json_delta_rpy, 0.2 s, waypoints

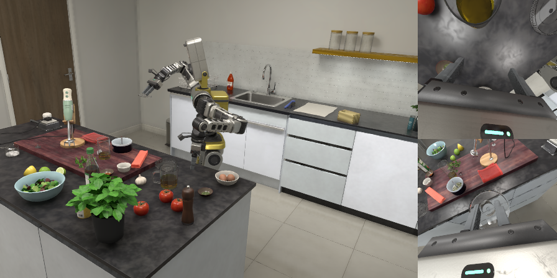R 422 -122 300, 65 44 -62, 56 -83 0, 31. L 140 625 120, 13 -7 -99, -17 -98 4, 100. Base. Camera 258 2146 831, -12 -93 -36, -99 11 3

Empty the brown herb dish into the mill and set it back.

{"right": {"position": {"x": 0.2, "y": 0.3, "z": -0.5}, "rotation": {"roll": 0.0, "pitch": -0.1, "yaw": 0.0}, "grip": 0.19}, "left": {"position": {"x": -22.5, "y": 56.2, "z": -17.9}, "rotation": {"roll": 2.2, "pitch": 4.4, "yaw": 1.6}}, "base": {"forward": -0.5, "left": 0.1, "turn_left": 0.0}}
